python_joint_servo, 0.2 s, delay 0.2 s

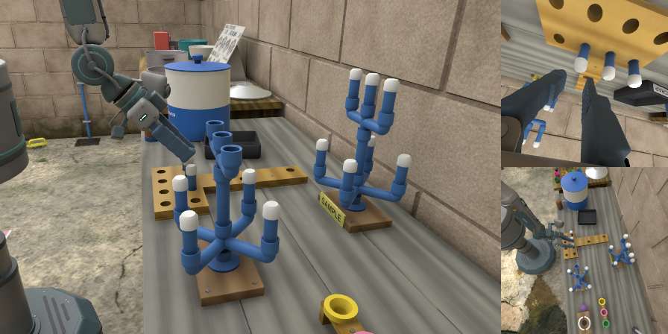R joints 53 52 121 -36 -36 6, 444 -410 113, 62 -25 -74, 37 93 0, 31. Torso joints 261. Camera 101 -1097 401, 56 73 -40, 80 -60 2
arm.servo_j([0.929, 0.905, 2.110, -0.625, -0.630, 0.102])
arm.gripper.move(0.031)
torso.move(0.261)

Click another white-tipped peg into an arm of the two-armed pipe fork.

arm.servo_j([0.928, 0.927, 2.097, -0.618, -0.636, 0.094])
